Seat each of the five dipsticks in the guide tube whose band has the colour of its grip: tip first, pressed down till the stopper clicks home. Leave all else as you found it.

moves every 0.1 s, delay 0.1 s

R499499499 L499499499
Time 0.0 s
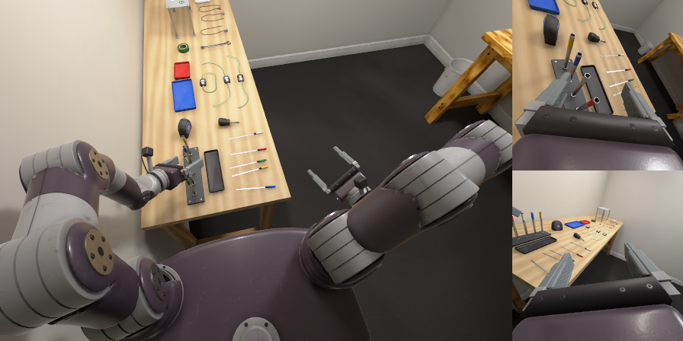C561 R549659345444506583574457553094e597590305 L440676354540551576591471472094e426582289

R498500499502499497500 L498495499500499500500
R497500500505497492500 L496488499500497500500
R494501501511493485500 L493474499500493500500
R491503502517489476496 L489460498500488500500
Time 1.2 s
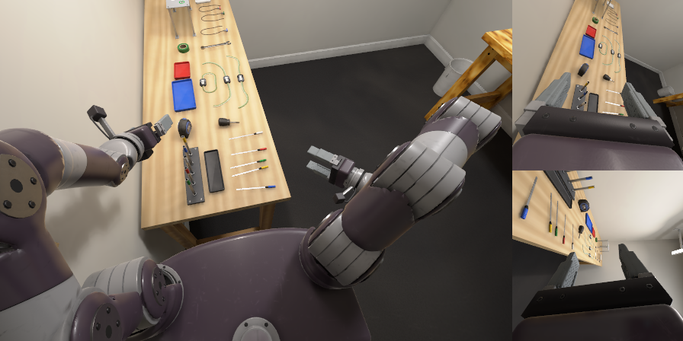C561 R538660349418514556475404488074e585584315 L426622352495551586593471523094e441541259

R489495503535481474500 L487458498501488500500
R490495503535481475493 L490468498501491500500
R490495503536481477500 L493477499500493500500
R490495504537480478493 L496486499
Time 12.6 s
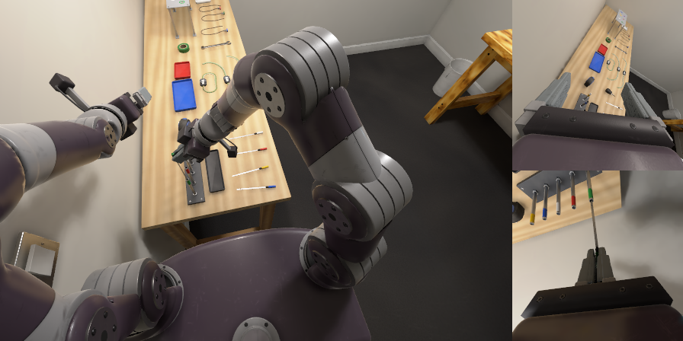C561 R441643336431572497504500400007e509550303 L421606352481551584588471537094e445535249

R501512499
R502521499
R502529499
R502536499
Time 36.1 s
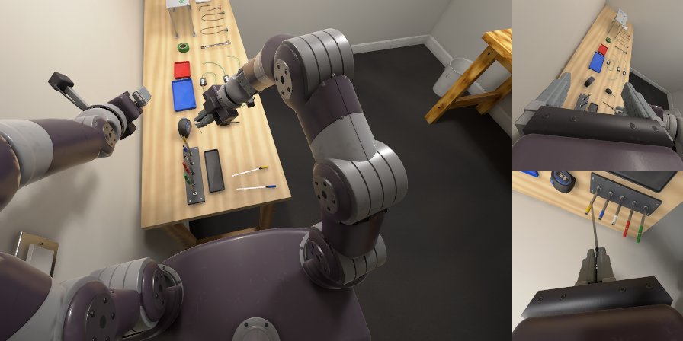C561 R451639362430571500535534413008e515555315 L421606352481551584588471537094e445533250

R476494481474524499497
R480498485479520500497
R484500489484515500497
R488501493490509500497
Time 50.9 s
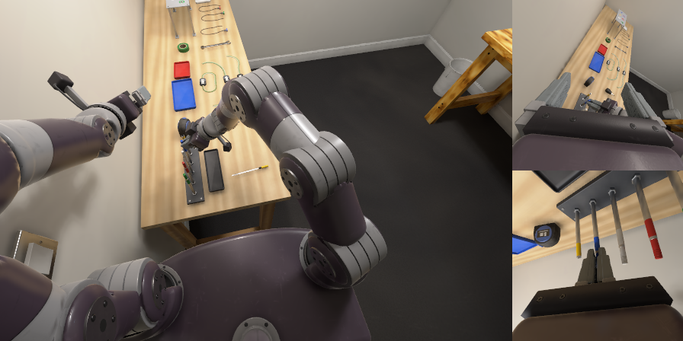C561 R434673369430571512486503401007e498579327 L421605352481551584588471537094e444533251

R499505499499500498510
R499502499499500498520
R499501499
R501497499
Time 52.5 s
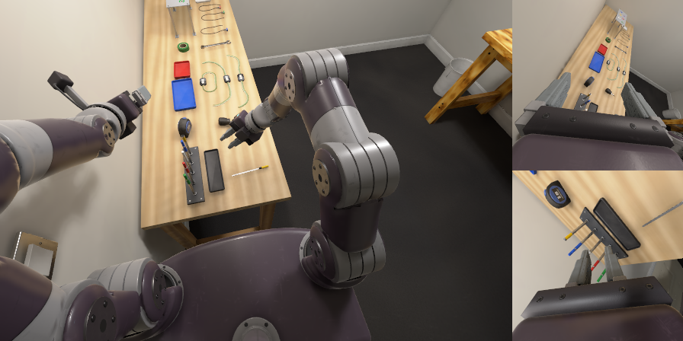C561 R476667367431573502570567474027e525570327 L421605351481551584588471537094e445533249

R539507500530462500500
R538509500529462500500
R537511500529462501500
R535512500529462502500
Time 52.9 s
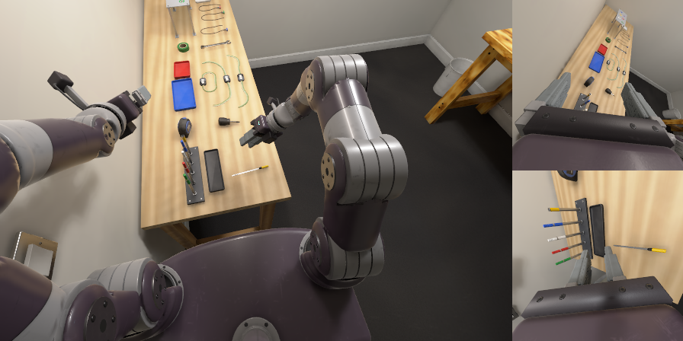C561 R491671368432573495565564542027e534575329 L421605351481551584588471537094e445533249

R533514500528462503500
R531515499528462504500
R528517499528463505500
R525519499527464505500
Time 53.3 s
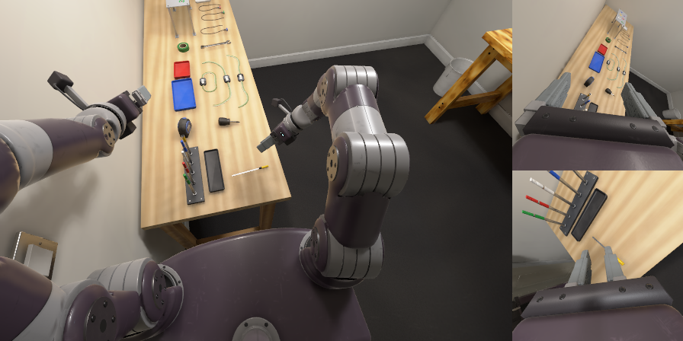C561 R505677368432572488523538590027e542583332 L421605351481551584588471537094e444533249

R520521498524467505500
R515521498522470506500
R508520498518476506500
R503519497514482504500
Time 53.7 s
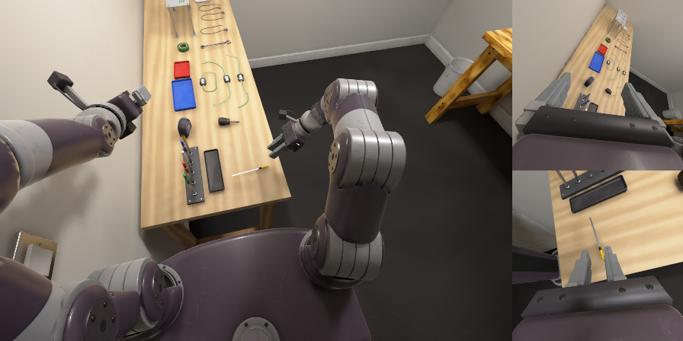C561 R511686368432571481480507598027e545593335 L421605351481551584588471537094e444533249

R500515497508490502500
R499510498
R499504499
hold
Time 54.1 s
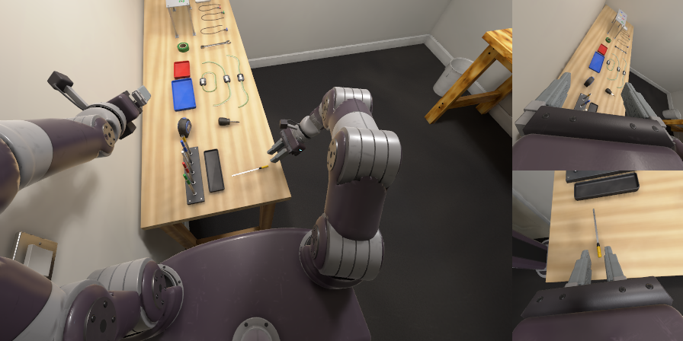C561 R511691367433571480471500596027e545597336 L421605351481551584588471537094e444533249

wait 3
R499499499
R498499499
hold
hold
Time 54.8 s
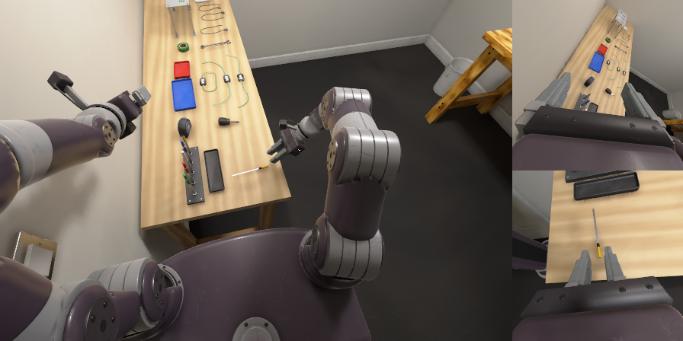C561 R511691367433571480472500596027e545597336 L421605351481551584588471537094e444533249

hold
R498503498500500500497
R495509497
R491517496500500500495
R488522495
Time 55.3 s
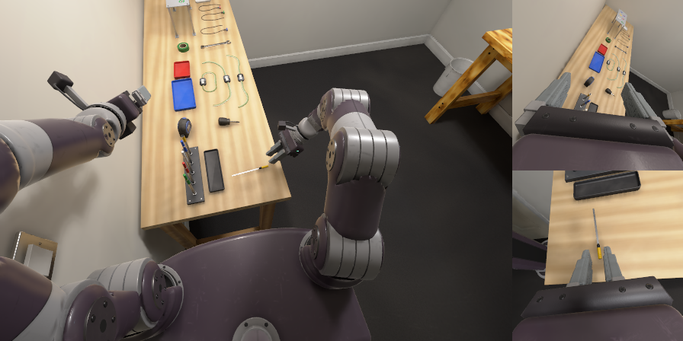C561 R509694367433571480472500596019e544600337 L421605351481551584588471537094e444533249

R489522495
R491519495
R494513497
R496507497
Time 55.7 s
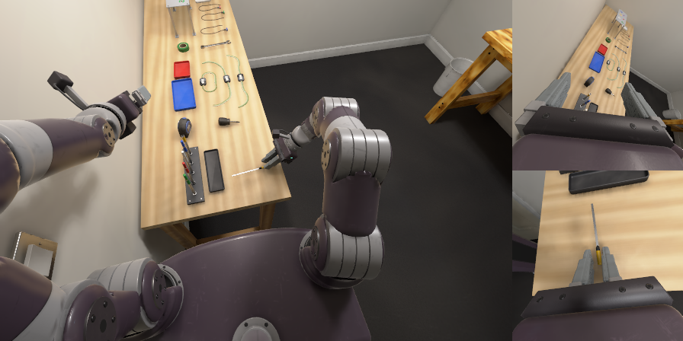C561 R505703365433571480471500596019e542606337 L421605351481551584588471537094e445533249

R498503499
hold
hold
R500500500500500500491
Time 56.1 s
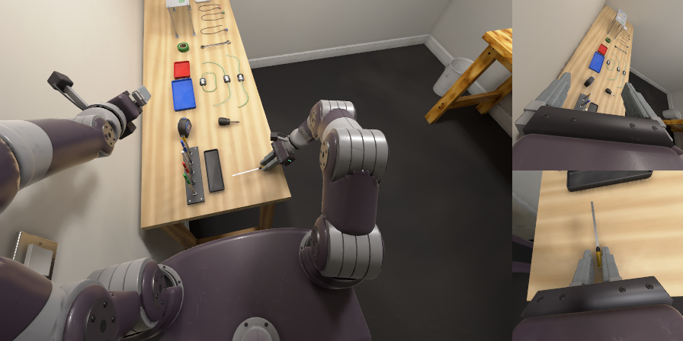C561 R504704365433571480471500596019e541607338 L421605351481551584588471537094e444533250

hold
R500500499500500500494
R499500498500500499496
R499500498500500499497
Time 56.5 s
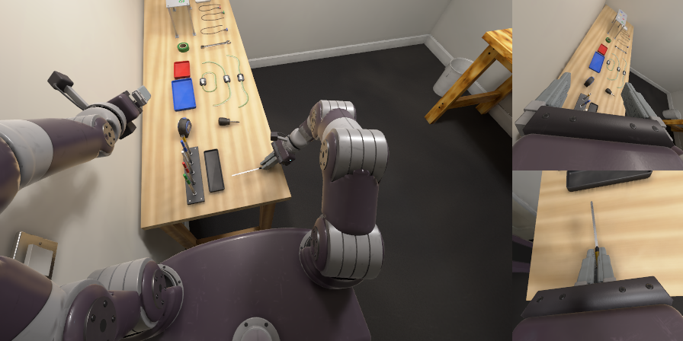C561 R504704365433571480471500596008e541607338 L421605351481551584588471537094e444533249

hold
R500500499500500500497
hold
R500500499500500500497
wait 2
R500491499
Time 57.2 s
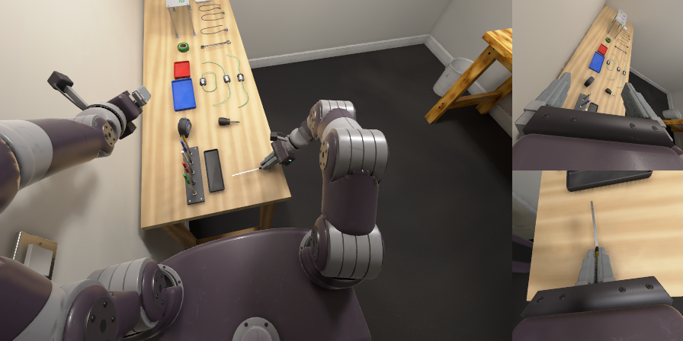C561 R504704365433571480471500596007e541607338 L421605351481551584588471537094e444533249

R499481499499501499500
R495464500494508497500
R491452501488516494500
R486445502481524491500
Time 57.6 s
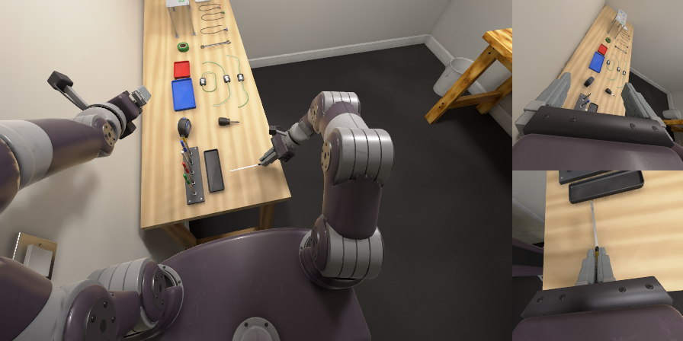C561 R502692365434573482483509598007e539594335 L421605351481551584588471537094e444533249

R481445502477529490500
R477449503476533490500
R475454504476535491500
R472460504475535492500
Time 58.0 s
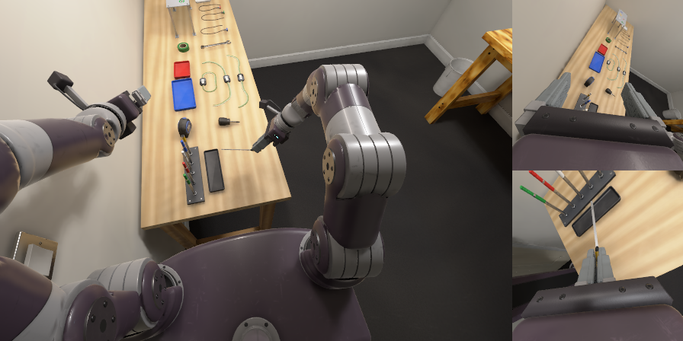C561 R494671367437577486531540586007e533575329 L421605351481551584588471537094e445533249

R471464504476535493500
R470467504477535494500
R470469504477536495500
R469472503477537497500
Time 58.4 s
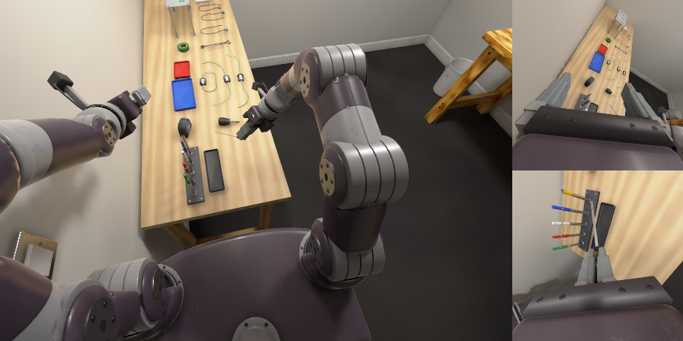C561 R481657368439579491570558542007e526565325 L421605351481551584588471537094e445533249

R468474504477538497500
R467476504476537498500
R468479504477537500500
R467480504476538501500
